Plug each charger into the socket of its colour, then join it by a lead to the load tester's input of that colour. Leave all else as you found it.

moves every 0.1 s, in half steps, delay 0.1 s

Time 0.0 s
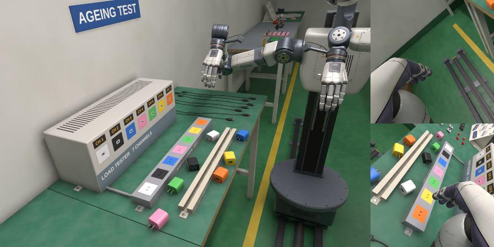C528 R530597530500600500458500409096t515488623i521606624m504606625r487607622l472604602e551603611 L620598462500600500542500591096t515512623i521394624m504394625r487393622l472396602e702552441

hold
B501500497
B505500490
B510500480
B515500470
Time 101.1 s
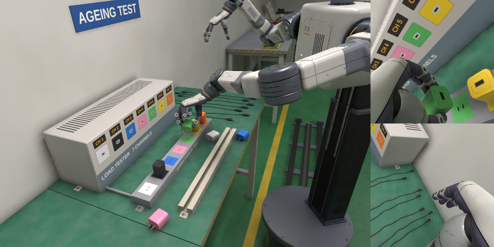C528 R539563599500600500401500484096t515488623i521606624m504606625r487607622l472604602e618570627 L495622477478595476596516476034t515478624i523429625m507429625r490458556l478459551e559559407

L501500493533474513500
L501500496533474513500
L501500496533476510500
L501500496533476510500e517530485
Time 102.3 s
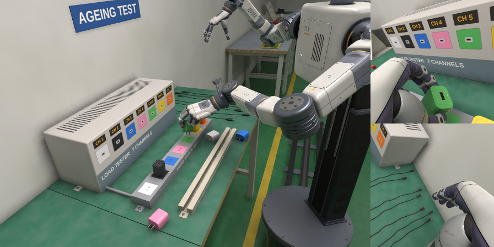C528 R539563599500600500401500484096t515488623i521606624m504606625r487607622l472604602e618570627 L495622476455586522585533542034t515478624i523429625m507429625r490458556l478458551e569579399

L502500497533476510500
L502502497531476512500
L504502498531476512500
L503504500531474512500e516532512
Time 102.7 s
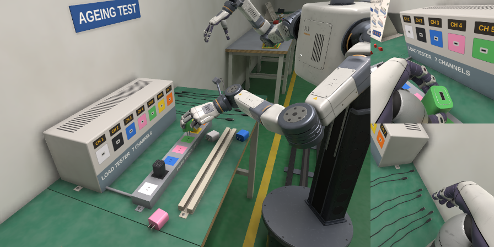C528 R539563599500600500401500484096t515488623i521606624m504606625r487607622l472604602e618570627 L495622476445577532574528561034t515478624i523429625m507429625r490458556l478458551e573586400

L501502498531474512500
L501502498533476513500
L502502497533476513500
L504504498531476512500
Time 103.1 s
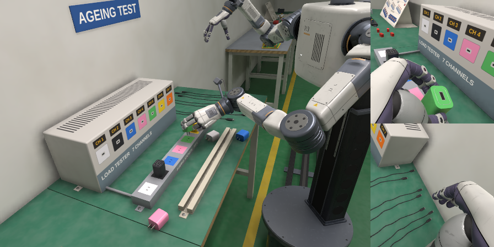C528 R539563599500600500401500484096t515488623i521606624m504606625r487607622l472604602e618570627 L495622476433564537560518578034t515478624i523429625m507429625r490458556l478458551e577593402

L503504500530476511500
L503510500528478509500e532548530
L500524500521484509500e539554531
L501538498513490505500e539550528
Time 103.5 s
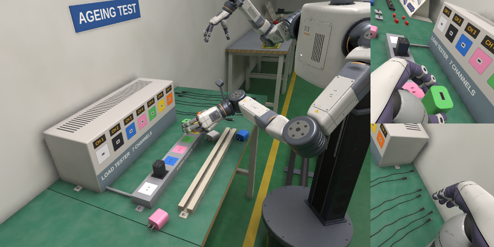C528 R539563599500600500401500484096t515488623i521606624m504606625r487607622l472604602e618570627 L495622475423551538546504589034t515478624i523429625m507429625r490458556l478458551e581601407

L501530498e525530517
hold
hold
hold
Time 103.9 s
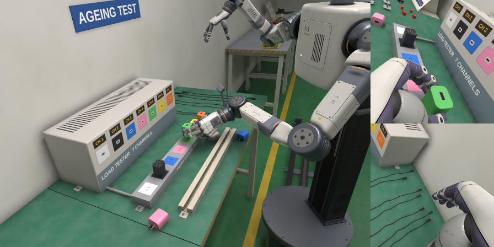C528 R539563599500600500401500484096t515488623i521606624m504606625r487607622l472604602e618570627 L495627475420547537542500591034t515478624i523429625m507429625r490458556l478458551e587607411

L498506499
L498510499501498498500e510512510
L498514499e517516514
L500512500e517516514
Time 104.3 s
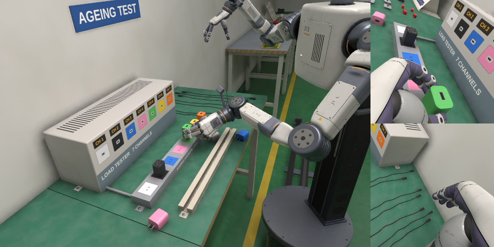C528 R539563599500600500401500484096t515488623i521606624m504606625r487607622l472604602e618570627 L495628475420547537541499591034t515478624i523429625m507429625r490458556l478458551e587608411

L500508500e509510507
hold
hold
hold
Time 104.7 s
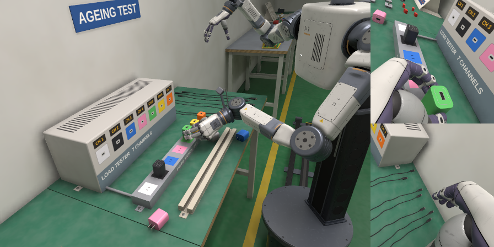C528 R539563599500600500401500484096t515488623i521606624m504606625r487607622l472604602e618570627 L495630475420547536541499591034t515478624i523429625m507429625r490458556l478458551e590610413

L500508500
L500514500
L500520500
L500524500
hold
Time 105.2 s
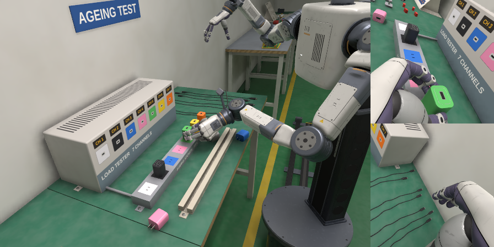C528 R539563599500600500401500484096t515488623i521606624m504606625r487607622l472604602e618570627 L495631475420547536541500591034t516478624i523429625m507429625r490458556l478458551e590611413

hold
hold
hold
L500506500t500484496i500509498m499508497
L500502500t499500500i500501500m500501500
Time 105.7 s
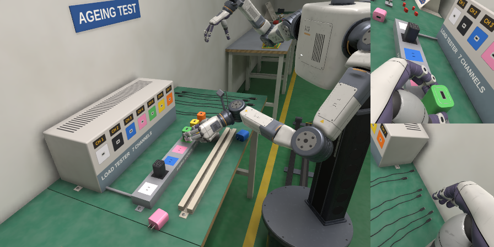C528 R539563599500600500401500484096t515488623i521606624m504606625r487607622l472604602e618570627 L495632475419546536541500591034t517478624i524429625m507429625r490458556l478458551e590611413

L500500500t500502500i500498500m500498500
L500498500t500504500i499496500m500496500
L500484500498502496500t500510500i499489500m500490500r500501502l500501501
L498468499493504492500t499510500m500490500r501503503l501503503
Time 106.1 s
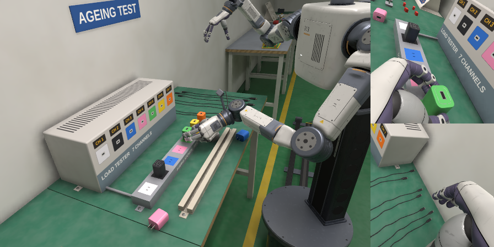C528 R539563599500600500401500484096t515488623i521606624m504606625r487607622l472604602e618570627 L495632475420547536541499591039t517481625i524426625m507427625r490458556l478458551e591611413

L497462500488506486500t498506500i500494500m500494500r500501506l501502505e475476490
L497472500483508479500t498501500m499499500r500501504
L496476502480510474500i500501500r500500503
L494476501479512471500i500501500r500500502l500499503
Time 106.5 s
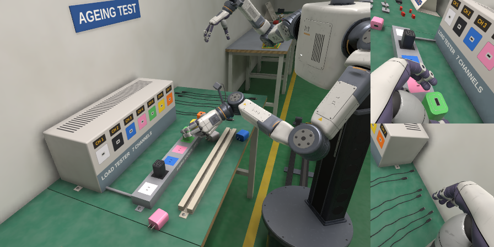C528 R539563599500600500401500484096t515488623i521606624m504606625r487607622l472604602e618570627 L495626475426556536544502590056t516489625i524418626m507418625r490460561l479461555e587607412

L496476502481512472500t500499500r500500502
L497478500481510475500r500500502l500500503
L497482500486508479500r500500502
L499486502490506484500r500500502
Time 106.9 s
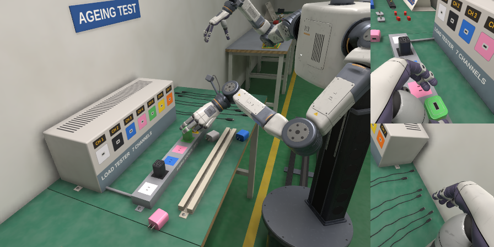C528 R539563599500600500401500484096t515488623i521606624m504606625r487607622l472604602e618570627 L495622475440573532552505586054t515488625i523418626m506419625r490460564l478460558e581602412

L499494502493504489500
Lr500500501
hold
hold
